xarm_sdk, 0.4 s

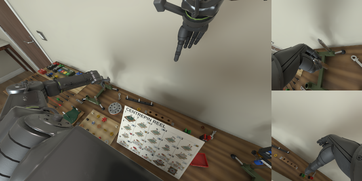R 471 59 1410, 0 0 -100, 100 0 0, 81, tips 13 -10 103, 18 89 104, 3 90 105, -11 90 102, -24 88 86. L 485 533 989, 2 0 -100, -73 -68 -2, 7, tips 12 -27 104, 21 -48 106, 5 -46 105, -9 -36 47, -18 -35 43. Base. Head 28 50. Camera 121 39 1584, 56 30 -77, 47 -88 0
right.set_servo_cartesian([471.1, 59.2, 1409.8, -179.9, 0.0, 90.0])
right.set_gripper_position(850)
right.move_thumb(12.5, -10.4, 103.3)
right.move_index(17.8, 89.0, 104.3)
right.move_middle(3.3, 89.6, 105.3)
right.move_ring(-10.6, 89.9, 102.2)
right.move_little(-23.7, 87.8, 85.8)
left.set_servo_cartesian([485.0, 533.3, 988.6, -178.9, -0.6, -47.1])
left.set_gripper_position(72)
left.move_thumb(11.5, -27.4, 104.4)
left.move_index(20.8, -47.6, 105.9)
left.move_middle(4.8, -46.0, 104.7)
left.move_ring(-8.9, -35.8, 47.0)
left.move_little(-18.4, -35.4, 42.5)
base.move(0.0, 0.0, 0.0)
head.move(28.3, 50.0)

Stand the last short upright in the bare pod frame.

right.set_servo_cartesian([471.1, 59.2, 1409.6, -179.8, 0.0, 90.0])
left.set_servo_cartesian([409.3, 619.0, 975.4, -179.2, -1.2, -11.2])
left.set_gripper_position(0)
left.move_thumb(14.7, -42.7, 99.3)
left.move_index(17.7, -35.2, 100.7)
left.move_middle(4.5, -41.8, 102.3)
left.move_ring(-9.1, -35.9, 46.8)
left.move_little(-17.9, -34.6, 43.3)
base.move(0.0, 0.1, 0.0)
